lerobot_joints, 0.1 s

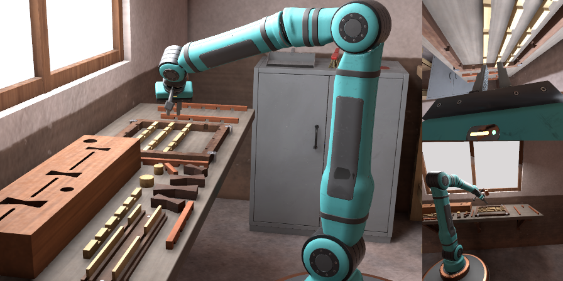R joints 30 -7 116 -40 52 72, 520 -395 126, 8 -63 -77, 99 14 -1, 21. Camera 369 1407 546, 2 -96 -28, -100 -2 1
{"j1.pos": 30.0, "j2.pos": -6.9, "j3.pos": 115.9, "j4.pos": -40.1, "j5.pos": 51.9, "j6.pos": 72.0, "grip.pos": 19}

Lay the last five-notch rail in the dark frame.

{"j1.pos": 26.7, "j2.pos": -11.9, "j3.pos": 119.5, "j4.pos": -33.6, "j5.pos": 44.9, "j6.pos": 56.4, "grip.pos": 19}
